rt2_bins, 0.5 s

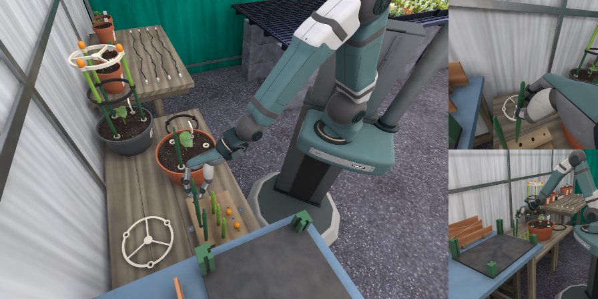R 496 -322 271, 63 10 -77, 16 -99 0, 6, tips 16 36 124, 24 56 125, 6 59 125. Base. Camera 756 -117 813, -61 -28 -74, -42 91 1

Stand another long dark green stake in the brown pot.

0 91 68 161 126 130 96 255 128 128 128 128 128 128 128 128 128 128 128 128
